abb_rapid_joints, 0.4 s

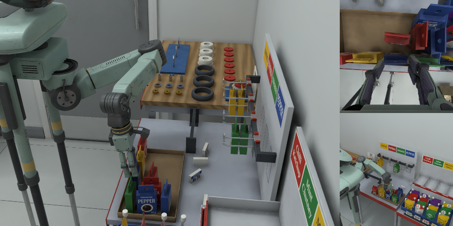R joints -32 105 80 136 82 89 -109, 520 -199 114, 17 1 -99, 6 -100 0, 60. Torso joints 613. Base. Camera 767 -1146 918, -11 85 -52, 99 12 0
MoveAbsJ [-32.1,105.1,80.0,136.2,81.6,89.1,-108.8], vmax, fine, tool0;
g_MoveTo 60.0;
Set_torso [613.4];
Set_base [0.0,0.0,0.0];

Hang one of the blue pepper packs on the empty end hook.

MoveAbsJ [-32.2,105.1,80.0,136.3,81.6,89.1,-108.8], vmax, fine, tool0;
g_MoveTo 45.9;
Set_base [-0.2,-0.1,0.0];
